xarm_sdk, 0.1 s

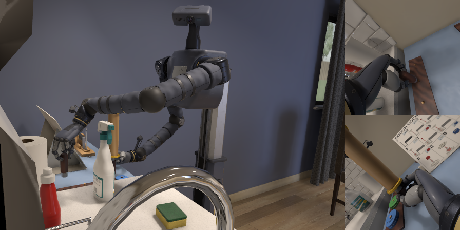R 397 -89 71, 52 85 -3, 85 -51 16, 22, tips 15 28 124, 21 65 126, 6 66 126, -11 63 122, -28 61 109. L 636 41 158, 1 0 -100, -92 -38 -1, 23, tips 15 -26 124, 24 -65 125, 6 -64 124, -10 -42 57, -22 -41 52. Base. Camera 788 1162 535, -48 -86 -17, -88 48 7
right.set_servo_cartesian([397.1, -88.7, 70.7, 100.5, -80.8, 138.4])
right.set_gripper_position(195)
right.move_thumb(15.2, 28.5, 123.9)
right.move_index(20.7, 65.0, 125.7)
right.move_middle(6.1, 65.9, 125.8)
right.move_ring(-11.1, 63.3, 121.6)
right.move_little(-27.6, 61.4, 109.1)
left.set_servo_cartesian([635.9, 41.2, 157.8, -179.7, 0.0, -67.5])
left.set_gripper_position(202)
left.move_thumb(15.0, -26.5, 124.1)
left.move_index(23.9, -64.7, 125.5)
left.move_middle(5.7, -63.9, 124.4)
left.move_ring(-9.7, -41.7, 56.9)
left.move_little(-21.7, -41.1, 51.5)
base.move(0.0, 0.0, 0.0)

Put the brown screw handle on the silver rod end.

right.set_servo_cartesian([395.9, -89.1, 65.4, 104.9, -81.1, 134.1])
right.set_gripper_position(60)
right.move_thumb(16.0, 58.4, 111.9)
right.move_index(20.1, 45.9, 119.0)
right.move_middle(6.0, 58.6, 123.6)
right.move_ring(-10.7, 58.9, 120.2)
left.set_servo_cartesian([620.7, 33.1, 209.3, -179.9, 0.1, -66.6])
left.set_gripper_position(65)
left.move_thumb(17.0, -42.4, 120.1)
left.move_index(22.9, -56.2, 122.5)
left.move_middle(5.7, -57.9, 122.4)
left.move_ring(-10.7, -42.6, 55.9)
left.move_little(-21.5, -41.4, 51.2)
